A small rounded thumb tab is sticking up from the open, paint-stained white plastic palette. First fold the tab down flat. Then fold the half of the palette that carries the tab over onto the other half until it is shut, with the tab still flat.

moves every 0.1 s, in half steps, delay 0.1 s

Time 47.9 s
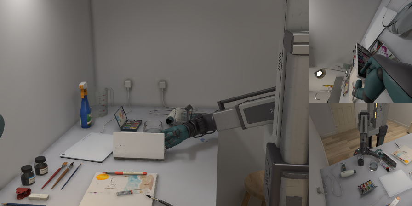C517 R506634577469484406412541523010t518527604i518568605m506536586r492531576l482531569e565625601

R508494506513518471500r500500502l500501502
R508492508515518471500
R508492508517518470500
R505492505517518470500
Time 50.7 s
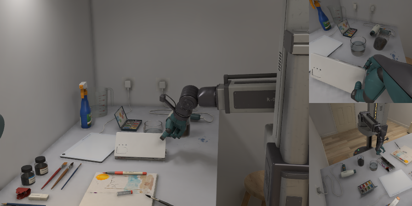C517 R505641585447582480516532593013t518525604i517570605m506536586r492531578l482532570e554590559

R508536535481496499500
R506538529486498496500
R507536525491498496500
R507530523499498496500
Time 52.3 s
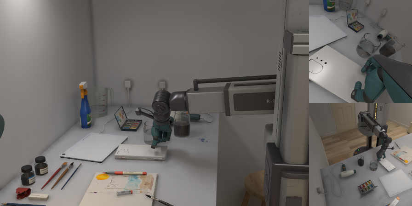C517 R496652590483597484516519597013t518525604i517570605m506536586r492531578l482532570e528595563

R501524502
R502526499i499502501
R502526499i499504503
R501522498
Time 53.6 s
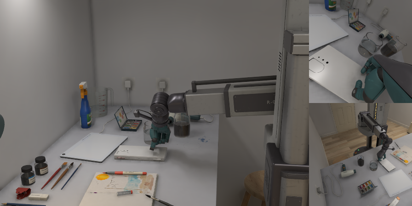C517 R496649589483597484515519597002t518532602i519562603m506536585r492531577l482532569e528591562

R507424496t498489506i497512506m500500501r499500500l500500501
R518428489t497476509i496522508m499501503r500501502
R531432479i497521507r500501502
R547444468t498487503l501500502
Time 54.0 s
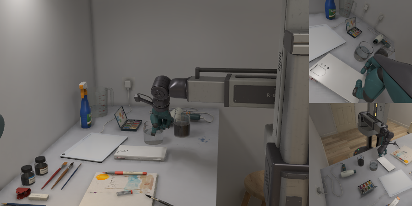C517 R497635588483597484516519597012t516526607i517570607m507536585r491531577l482532569e529581561

R556456461t499495500
R551472467t500498500
R537484477
R520494488
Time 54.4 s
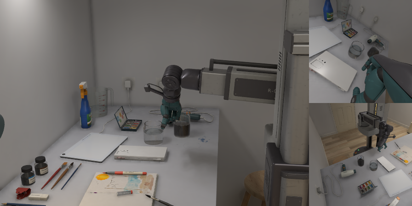C517 R507625581483597484515519597031t515513609i515582611m506536586r492532579l482532571e540573555

hold
hold
hold
hold
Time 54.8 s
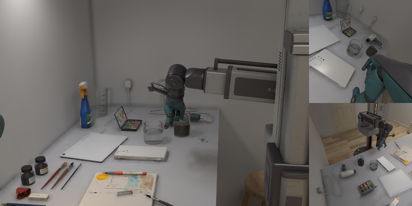C517 R510625579483597484516519597031t515513610i515582611m506536586r492532579l482532571e542573554

hold
hold
hold
hold
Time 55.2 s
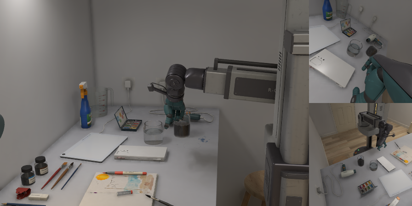C517 R510625579483597484515519597031t515513610i515582611m506536586r492532579l482532571e542573554

hold
hold
hold
hold
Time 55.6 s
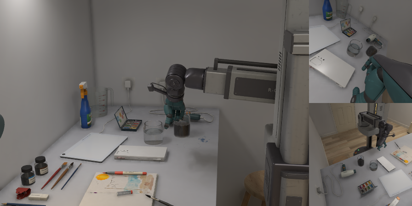C517 R510625579483597484515519597031t515513609i515582611m506536586r492532579l482532571e542573554

done
